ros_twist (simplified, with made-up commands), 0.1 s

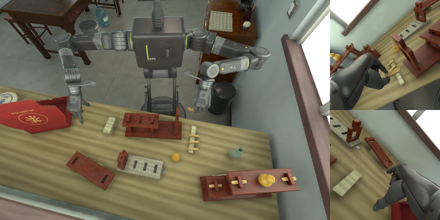R 379 -424 168, 1 0 -100, 100 -8 1, 71, tips 15 -12 123, 15 105 124, 6 44 74, -10 40 66, -21 39 59. L 387 197 210, 0 0 -100, -97 23 0, 0, tips 15 -37 124, 16 -59 125, 7 -45 64, -10 -41 57, -22 -41 51. Base. Camera 827 25 947, -51 0 -86, 2 100 -1

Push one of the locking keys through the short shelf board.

right_twist: {linear: {x: 0.000, y: 0.000, z: 0.000}, angular: {x: 0.00, y: 0.00, z: 0.00}}
right_gripper: {position: 0.071}
right_thumb: {thumb_x: 0.000, thumb_y: 0.000, thumb_z: 0.000}
right_index: {index_x: 0.000, index_y: 0.000, index_z: 0.000}
right_middle: {middle_x: 0.000, middle_y: 0.000, middle_z: 0.000}
right_ring: {ring_x: 0.000, ring_y: 0.000, ring_z: 0.000}
right_little: {little_x: 0.000, little_y: 0.000, little_z: 0.000}
left_twist: {linear: {x: -0.017, y: -0.088, z: 0.205}, angular: {x: 0.02, y: -0.09, z: 0.05}}
left_gripper: {position: 0.000}
left_thumb: {thumb_x: 0.000, thumb_y: 0.000, thumb_z: 0.000}
left_index: {index_x: 0.000, index_y: 0.000, index_z: 0.000}
left_middle: {middle_x: 0.000, middle_y: 0.000, middle_z: 0.000}
left_ring: {ring_x: 0.000, ring_y: 0.000, ring_z: 0.000}
left_little: {little_x: 0.000, little_y: 0.000, little_z: 0.000}
cmd_vel: {linear: {x: 0.000, y: 0.000}, angular: {z: 0.00}}
